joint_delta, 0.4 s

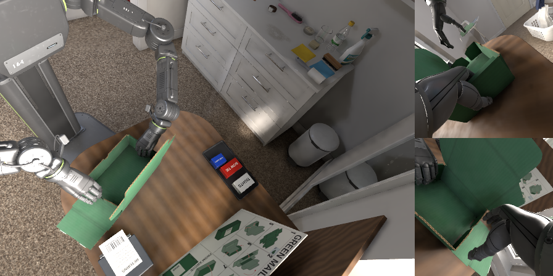R joints 107 56 -124 119 55 -50 67, 503 -203 122, -5 -1 -100, 98 19 -6, 70, tips 12 -2 104, 18 80 105, 3 81 105, -11 81 102, -24 81 89. L joints 72 31 -96 78 118 -44 -64, 519 32 21, 0 -12 -99, 2 99 -12, 9, tips 12 -28 105, 17 -50 105, 3 -49 105, -11 -47 103, -23 -47 92. Torso joints 732. Base. Camera 797 -266 888, -11 51 -86, 82 54 22

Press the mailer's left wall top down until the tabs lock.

R435442521437417512581507t500497500i500504500m500503500r500504500l500503499 L500500500500500500500504t500501500i500498500m500498500r500498500l500499500 B500500500
